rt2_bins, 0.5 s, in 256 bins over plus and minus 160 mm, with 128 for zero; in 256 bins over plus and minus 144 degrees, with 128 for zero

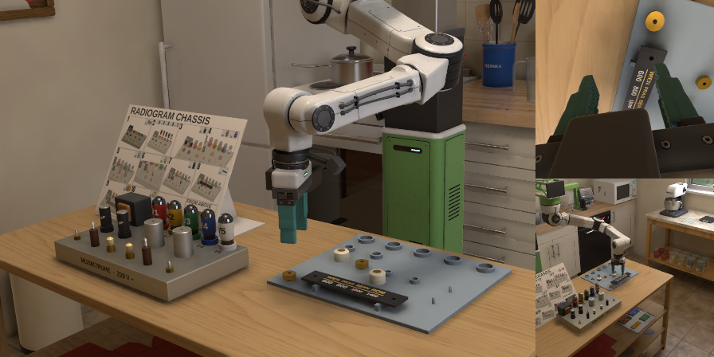R 747 221 131, 0 -1 -100, -92 -40 0, 62. Base. Camera 1754 1078 608, -71 -65 -27, -66 75 -5

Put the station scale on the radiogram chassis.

0 96 194 100 128 128 110 87 128 128 128
